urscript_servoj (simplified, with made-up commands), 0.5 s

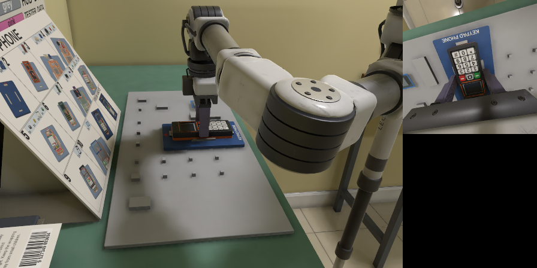R joints -40 91 81 125 84 97 95, 599 -150 42, 0 -1 -100, 1 100 -1, 60. Torso joints 527. Camera 702 520 381, -13 -87 -47, -99 14 3
servoj([-0.6963, 1.5808, 1.4090, 2.1862, 1.4671, 1.6906, 1.6539])
rq_move(115)
set_torso([0.527])

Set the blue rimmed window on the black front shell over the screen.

servoj([-0.6585, 1.6052, 1.3784, 2.1651, 1.4318, 1.7042, 1.6315])
